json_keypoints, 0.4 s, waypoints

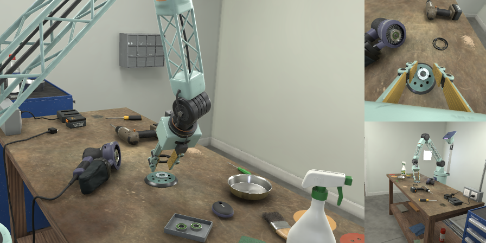R 702 289 55, 11 61 -79, 98 -18 0, 57. Base. Camera 36 -756 579, 56 78 -28, 82 -57 5
{"arm": {"points": [688.6, 216.1, 149.7, 664.2, 296.1, 55.6, 739.7, 282.0, 55.3]}, "base": [0.0, 0.0, 0.000]}

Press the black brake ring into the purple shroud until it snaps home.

{"arm": {"points": [727.4, 286.2, 174.7, 691.8, 374.8, 81.9, 803.3, 345.0, 82.4]}}
